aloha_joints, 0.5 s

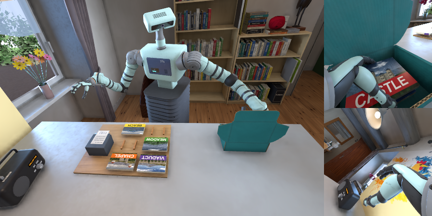R joints 15 26 21 125 41 -54 18, 540 -365 1036, 80 0 -60, 60 0 80, 66, tips 13 0 105, 18 78 105, 3 79 105. L joints -22 53 31 74 129 -68 -7, 289 608 786, 19 -55 -82, -94 -34 0, 81, tips 13 17 100, 18 -96 99, 3 -96 102. Torso joints 226. Base. Camera 1065 527 1494, -72 -40 -57, -44 90 -8
[-0.391, 0.927, 0.539, 1.296, 2.249, -1.180, -0.122, 1.00, 0.013, 0.017, 0.100, 0.018, -0.096, 0.099, 0.003, -0.096, 0.102, 0.260, 0.455, 0.363, 2.183, 0.721, -0.938, 0.311, 0.82, 0.013, 0.000, 0.105, 0.018, 0.078, 0.105, 0.003, 0.079, 0.105, 0.226, 0.000, 0.000, 0.000]

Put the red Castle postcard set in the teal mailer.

[-0.353, 0.903, 0.518, 1.246, 2.234, -1.181, -0.165, 1.00, 0.012, 0.004, 0.104, 0.017, -0.087, 0.102, 0.004, -0.090, 0.103, 0.260, 0.455, 0.363, 2.183, 0.721, -0.938, 0.311, 0.82, 0.013, 0.000, 0.105, 0.018, 0.078, 0.105, 0.004, 0.079, 0.105, 0.226, 0.000, 0.000, 0.000]
